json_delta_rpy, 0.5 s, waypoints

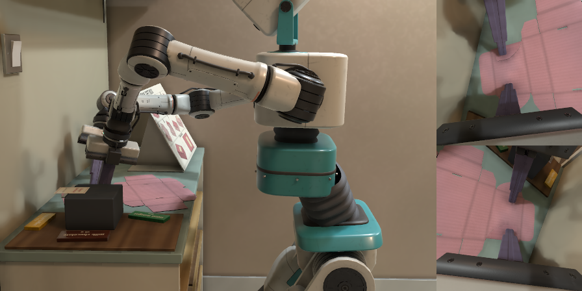R 603 -64 19, 5 48 -88, 85 44 29, 0. L 550 33 16, 31 -15 -94, -87 -44 -22, 0. Base. Camera 103 1290 412, 10 -98 -19, -99 -10 1

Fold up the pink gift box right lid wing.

{"right": {"position": {"x": 0.1, "y": 0.0, "z": -12.0}, "rotation": {"roll": -0.3, "pitch": 0.5, "yaw": 0.1}}, "left": {"position": {"x": -23.5, "y": 48.4, "z": 15.0}, "rotation": {"roll": 11.9, "pitch": 6.3, "yaw": 3.9}}, "base": {"forward": 0.0, "left": 0.1, "turn_left": 0.0}}
